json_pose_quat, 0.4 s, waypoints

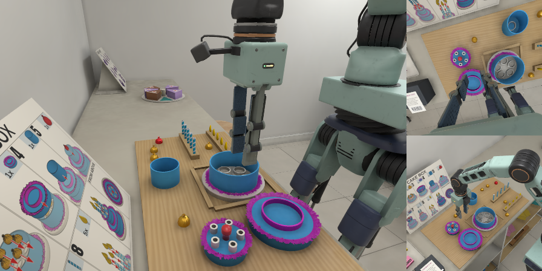R 515 165 189, -1 0 -100, 0 -100 0, 36. Base. Camera 708 508 383, -29 -87 -40, -95 31 2
{"arm": {"position": [0.515, 0.165, 0.189], "rotation": [0.001, 1.000, 0.001, -0.003], "gripper": 0.036}, "base": [0.000, 0.000, 0.000]}

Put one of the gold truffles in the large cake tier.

{"arm": {"position": [0.621, 0.134, 0.071], "rotation": [0.000, 1.000, 0.001, 0.002]}}
